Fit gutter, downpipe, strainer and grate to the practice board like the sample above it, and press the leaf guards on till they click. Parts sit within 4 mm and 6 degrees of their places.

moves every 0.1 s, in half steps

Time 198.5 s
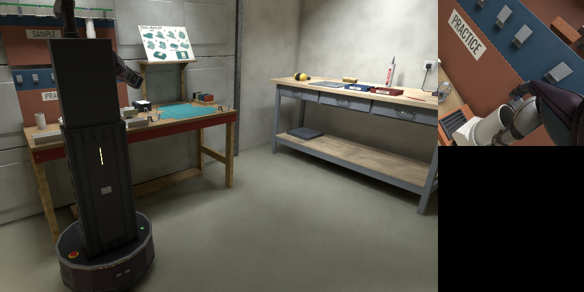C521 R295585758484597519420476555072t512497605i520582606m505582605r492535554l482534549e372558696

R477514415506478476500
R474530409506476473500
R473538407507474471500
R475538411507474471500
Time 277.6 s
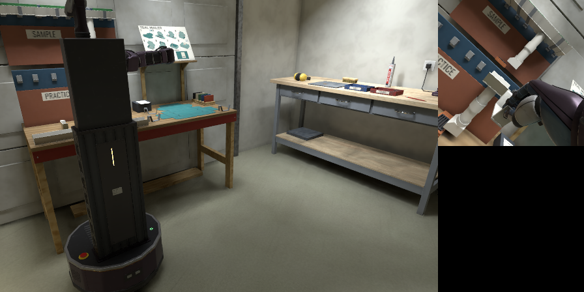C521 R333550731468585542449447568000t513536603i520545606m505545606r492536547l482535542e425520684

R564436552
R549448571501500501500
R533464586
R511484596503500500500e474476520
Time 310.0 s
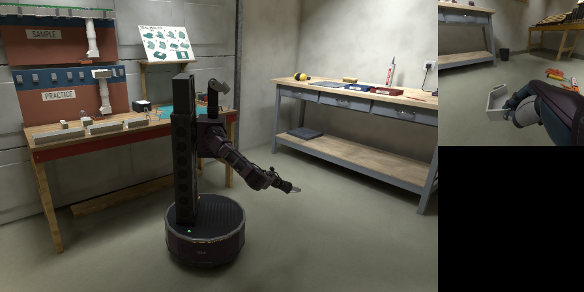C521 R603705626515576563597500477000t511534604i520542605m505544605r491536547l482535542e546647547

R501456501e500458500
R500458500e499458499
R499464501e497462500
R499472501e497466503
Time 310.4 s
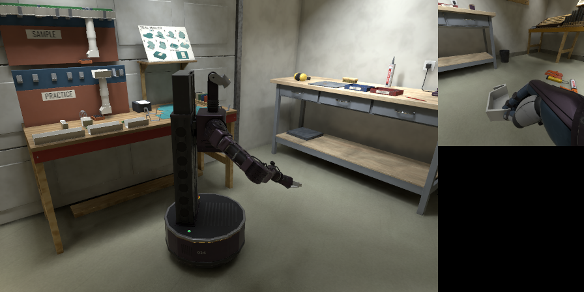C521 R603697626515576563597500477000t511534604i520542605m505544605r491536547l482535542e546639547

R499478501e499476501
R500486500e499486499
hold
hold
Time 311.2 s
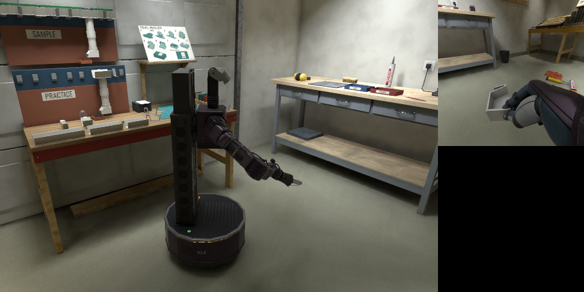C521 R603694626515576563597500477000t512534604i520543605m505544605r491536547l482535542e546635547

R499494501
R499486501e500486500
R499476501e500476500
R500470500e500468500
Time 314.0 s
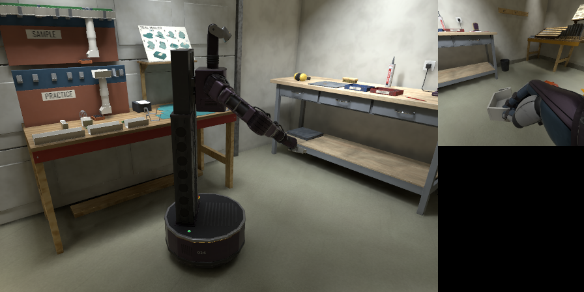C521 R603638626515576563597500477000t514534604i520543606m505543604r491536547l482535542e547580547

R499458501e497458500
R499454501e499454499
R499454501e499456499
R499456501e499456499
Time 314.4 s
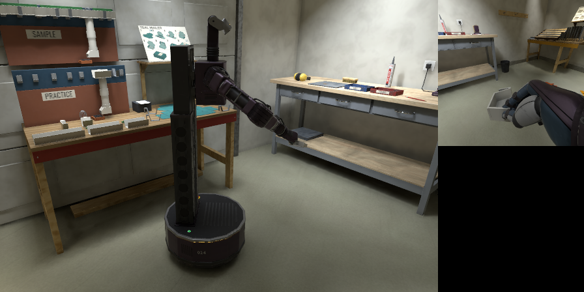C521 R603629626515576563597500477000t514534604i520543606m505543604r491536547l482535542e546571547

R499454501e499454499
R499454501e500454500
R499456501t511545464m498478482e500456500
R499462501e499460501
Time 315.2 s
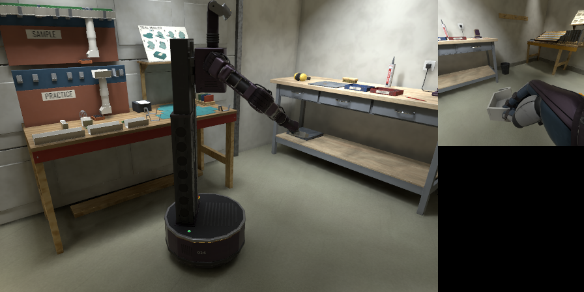C521 R603615626515576563597500477000t514534604i520543606m505543604r491536547l482535542e546557548

hold
hold
R499472501
R499446501
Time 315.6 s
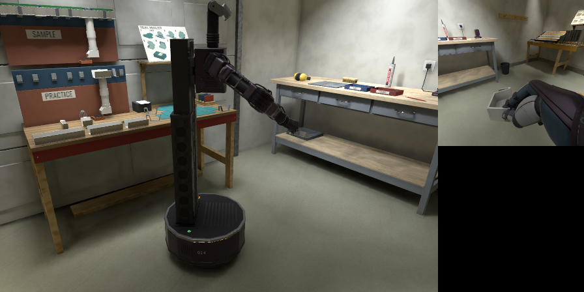C521 R603613626515576563597500477000t514534604i520543606m505543604r491536547l482535542e546556547

R499438501
R499446501
R499466501
hold
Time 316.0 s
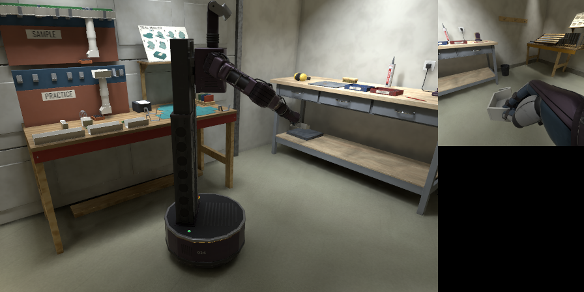C521 R603602625515576563597500477000t514534604i520543606m505543604r491536547l482535542e547550545

hold
Rt510544464i489469477m498478483
hold
hold
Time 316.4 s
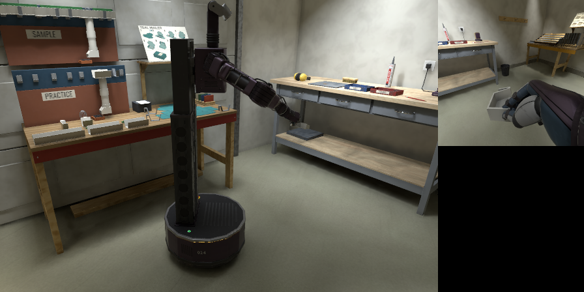C521 R603602625515576563597500477000t513534604i521543606m505543604r491536547l482535542e547550545

R499498504
hold
hold
hold
B500500501
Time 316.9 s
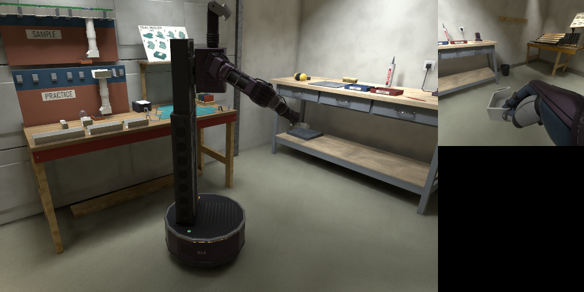C521 R603602626515576563597500477000t513534604i521543606m505543604r491536547l482535542e547550545

B500500504
B500501508
B500501513
B500501518
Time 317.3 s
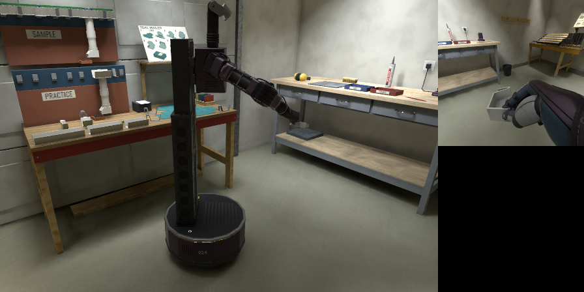C521 R603602629514576563598500479000t513534604i521543606m505543604r491536547l482535542e549550547

B501501522
B501502526
B500503531
B500503535
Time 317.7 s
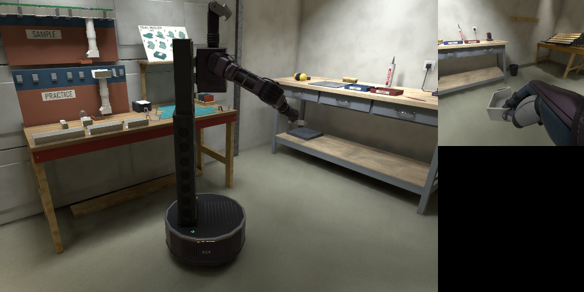C521 R604602641508576564599500489000t513534604i521543606m505543604r491536547l482535542e557550553

B501503539
B501503543
B501503547
B500504550
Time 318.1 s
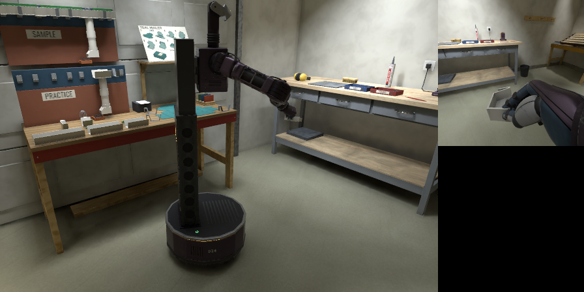C521 R603602659499576565600500502000t513534604i521543606m505543604r491536547l482535542e568550565

B500504555
B501504557
Rt510544465i489469477m498479484 B501504562
B501505565
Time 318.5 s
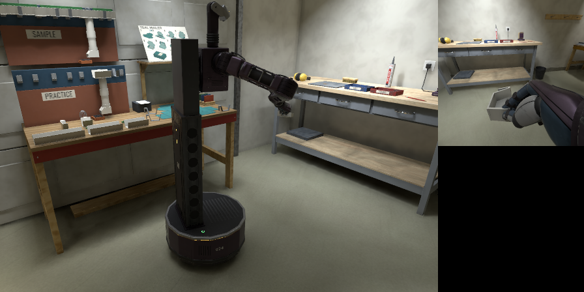C521 R598602682487576564598500520000t513534604i521543606m505543605r491536547l482535542e580550583

B501505567
B501505570
B501505572
B501506575
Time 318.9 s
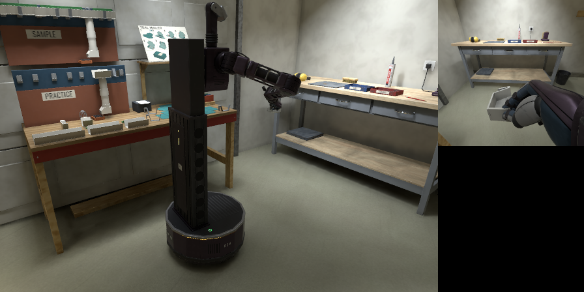C521 R587602709474576559591500541000t513534604i521543606m505543605r491536547l482535542e590550607

B501506576
B501506578
B501506580
B501506583
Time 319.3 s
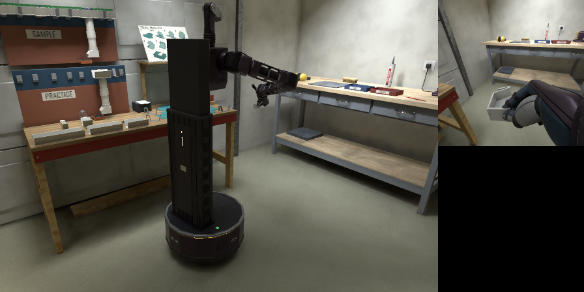C521 R570602732462576553581500559000t513534604i521543606m505543605r491536547l482535542e595550636

B501506584
B501506586
B501507587
B501507587
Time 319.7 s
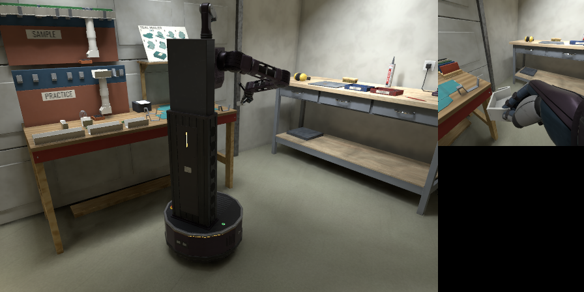C521 R540602757448576539560500580000t513534604i521543606m505543605r491536547l482535542e592550668

B501507587
B501506586
B501506588
B501506587
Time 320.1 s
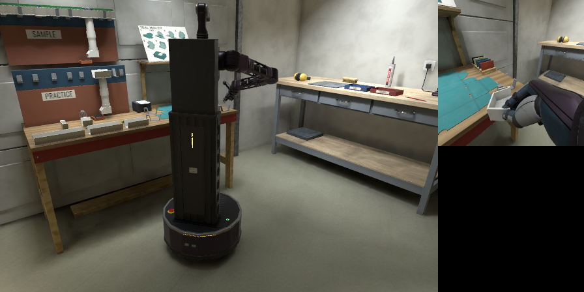C521 R508602771440576525537500593000t513534604i520543606m505543605r491536547l482535542e582550699

B501507587
B501507584
B501506584
B500506584
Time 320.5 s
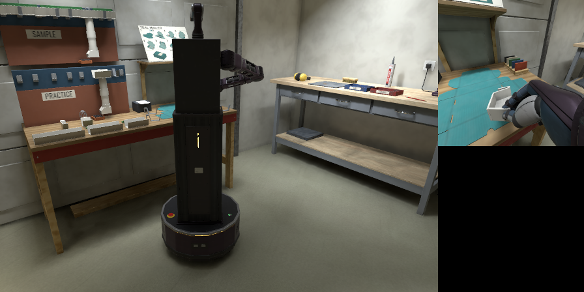C521 R474602776436576508513500599000t513534604i520543606m505543605r491536547l482535542e563550726

B500506582
B501506581
B501506577
B501506575
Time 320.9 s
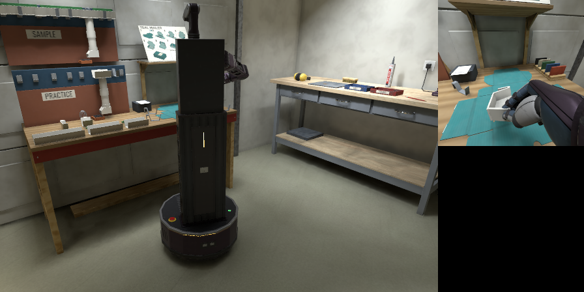C521 R442602773436576493488500599000t513534604i520543606m505543605r491536547l482535542e540550746

B501505572
B501505571
B501505568
B501505565
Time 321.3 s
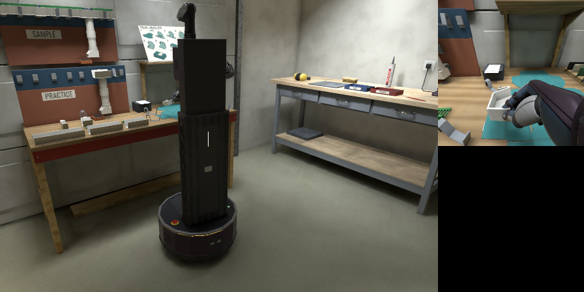C521 R415602764439576479468500595000t513534604i520543606m505543605r491536547l482535542e516550758

B501505562
B501504558
B500504555
Rt510544466m498479485 B500504553
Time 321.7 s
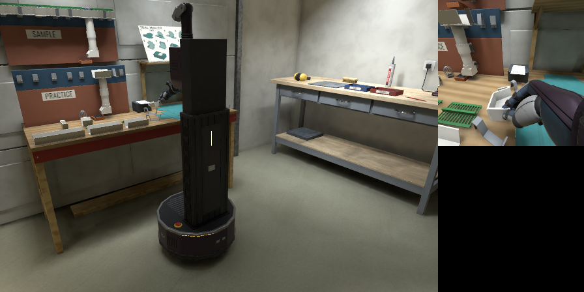C521 R395602752443576469451500587000t513534604i520543606m505543605r491536547l482535542e495550764

B501503547
B501503543
B501503540
B500503536
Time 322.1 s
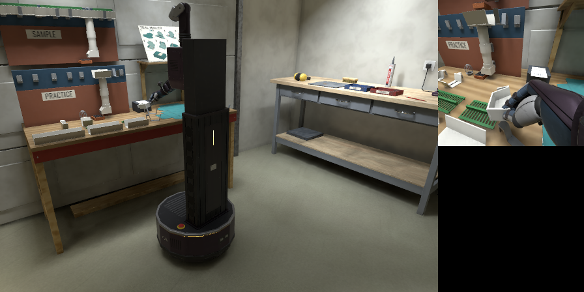C521 R383602742447576462442500581000t513534604i520543606m505543605r491536547l482535542e478550766

B500502532
B500502528
B501502523
B501502518
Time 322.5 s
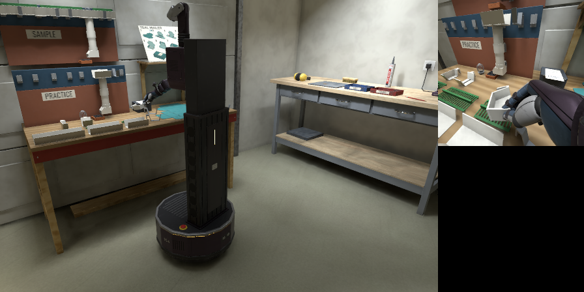C521 R374602734451576458434500576000t512534604i520543606m505543605r491536547l482535542e467550767

B500501514
B500500510
hold
hold
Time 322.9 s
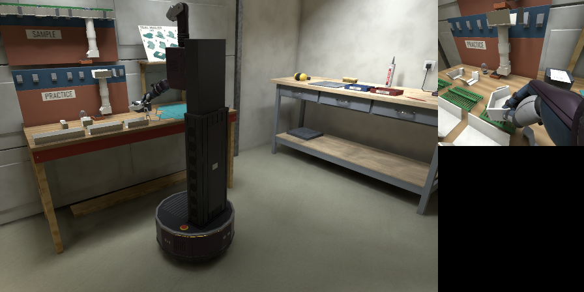C521 R372602731452576457433500574000t512534604i520543606m505543605r491536547l482535542e464550766

hold
hold
R496500507514496496500
R493500517528490496500
R490500520535488494500
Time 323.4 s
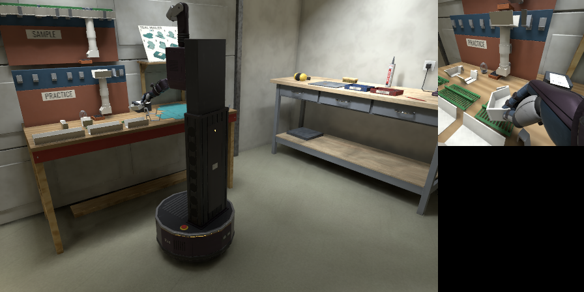C521 R371603734455581463430494571000t512534604i520543606m505543605r491536547l482535542e462549767

R490502520535488494500
R490502520535488494500
R489502522538488494500
R490502520538488494500e476482500
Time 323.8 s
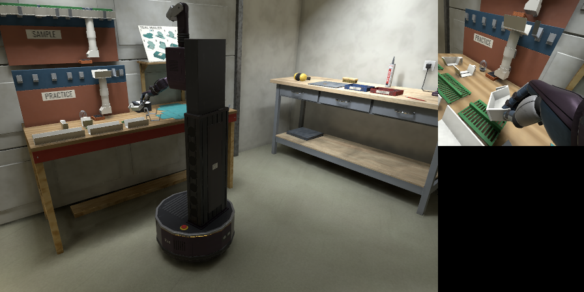C521 R369604739461590481424480561000t512534604i520543605m505544605r491536547l482535542e458546767

R490502523538488494500
R490502520536488492500
R491502522536488492500
R490502520535488494500
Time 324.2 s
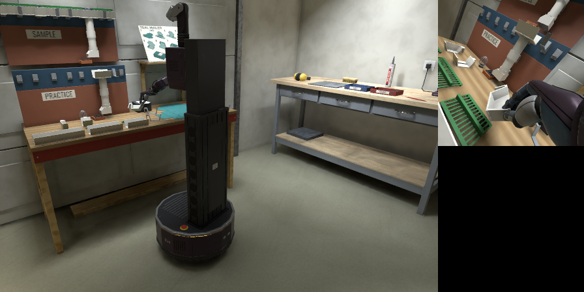C521 R367604745466594503417469547000t512534604i520542605m505544605r491536547l482535542e453543766

R490504520535488494500
R490502520537488495500e480490495
R493502520538488494500t512544466m498477483
R491504522536488492500
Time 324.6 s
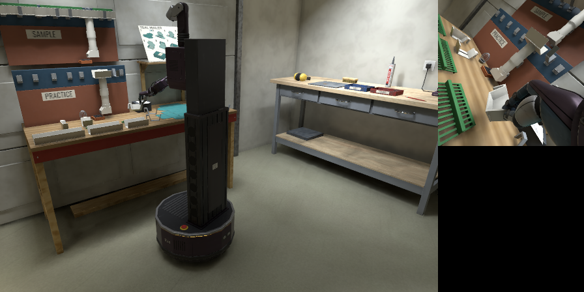C521 R365605750468592522413462532000t511534604i520542605m505544606r491536547l482535542e449541765

R490506520535488494500
R491504522537488495500
R493504520538488494500
R493508520536488492500e480498493
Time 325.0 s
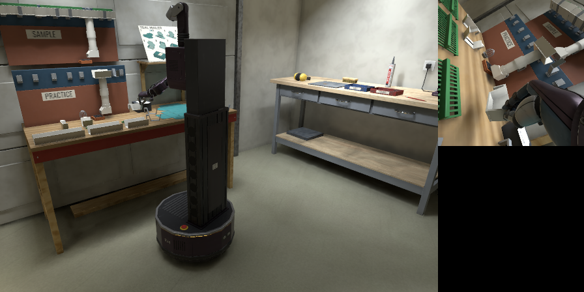C521 R363606756470584546409461511000t512534604i520542605m505544605r491536547l482535542e446542764

R491516519535488494500e477504490
R492534515528490496500e484520488
R495552512520494496500e485536484
R499550504510498498500e489534485
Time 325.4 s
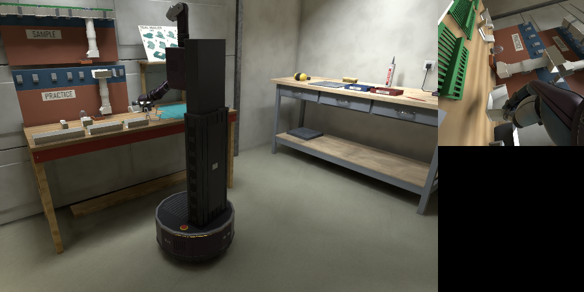C521 R361613760469574560407464497000t512534604i520542605m505544605r491536547l482535542e442545761

R500536500e492526488
R501522499
R501512499
R501504496
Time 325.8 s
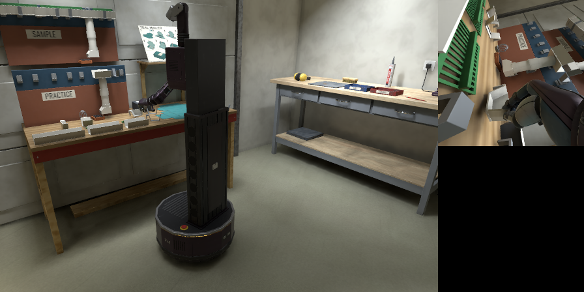C521 R362619761469573561407464497000t511534604i520542605m505544606r491536547l482535542e441549759

hold
hold
hold
R500510497501500514500
R500522497501500525500
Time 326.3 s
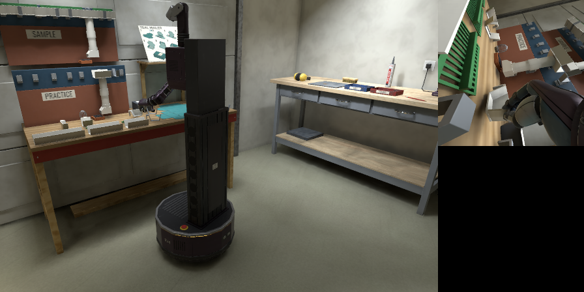C521 R361620761467572561408461497000t511534604i520542605m505544606r491536547l482535542e441551759

R500528497503500524500
R500522497504500514500
R501512496502500507500t513544465m498476482
hold
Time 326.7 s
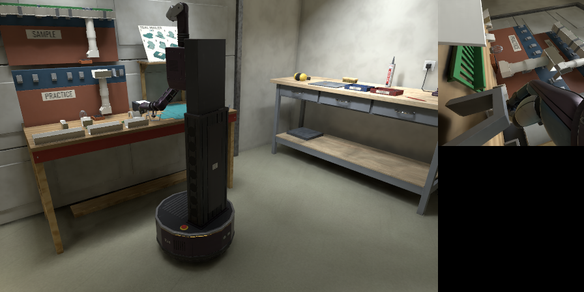C521 R361624761459567562413450496000t511534604i520542605m505544606r491536547l482535542e443559756

R501500499
hold
Rt510536477i492476485m499481487
R500498497t504514495i497491496m499493496
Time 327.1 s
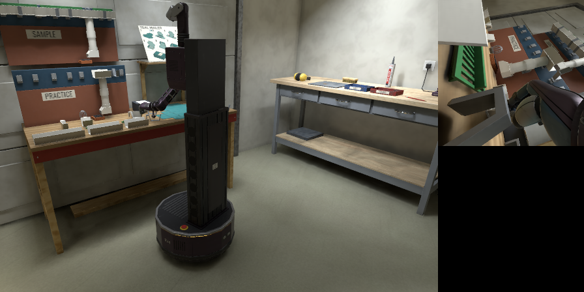C521 R361625761459567562414450496000t512533604i520542605m505544606r491536547l482535542e443559756

Rt500499500i500501500m500501500
Rt500497500i500503500m500503500
R501498496t501496500i500505500m501505500
Rt501485500i500518499m500516499r500500503l500499503
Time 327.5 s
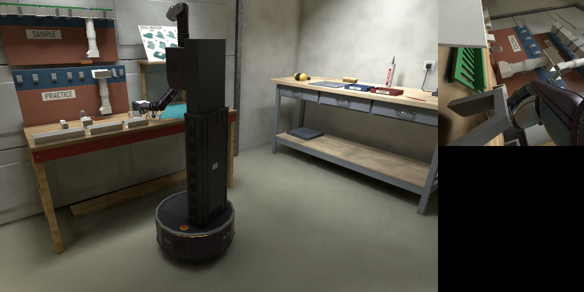C521 R361624760459567562414450496006t512529604i520546605m505549606r491536547l482535542e443559756

R501498499t501485499r500499503
Rt501490500i500512500m500510500r500498506l501498505
Rt501497500r500500503l500499502
Rr500500503
